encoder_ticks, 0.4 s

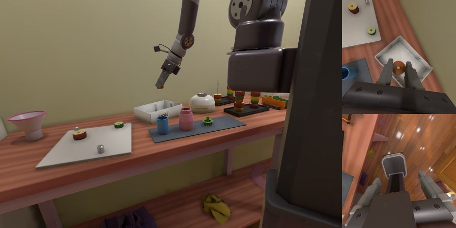R joints -14 0 25 122 0 32 14, 327 -124 1107, 0 0 -100, 0 -100 0, 94. L joints 58 17 41 101 -97 25 -37, 196 585 1033, -17 53 -83, 95 32 1, 31. Torso joints 832. Base. Camera -460 147 1141, 82 48 -31, 49 -87 -5
1893,2052,2335,3440,2045,2413,2205,94,2707,2244,2514,3202,950,2338,1625,31,832,0,0,2048

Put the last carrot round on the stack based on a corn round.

1894,2041,2357,3428,2047,2415,2203,94,2544,2220,2486,3257,935,2330,1629,21,833,0,0,2048
